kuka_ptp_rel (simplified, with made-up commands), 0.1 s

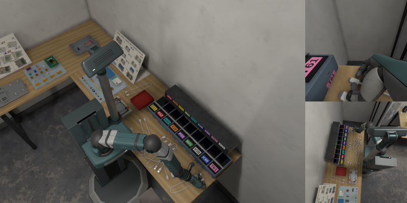R joints -36 66 94 -28 65, 566 416 1, 2 69 -72, 97 -19 -15, 9, tips 18 30 106, 18 64 108, 6 44 74. Torso joints 711. Base. Camera 794 -141 1703, -46 34 -82, 63 78 -3

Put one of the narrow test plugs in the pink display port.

PTP_REL {A1 0.12, A2 0.04, A3 -0.09, A4 0.05, A5 -0.08}
GRIP(8.7)
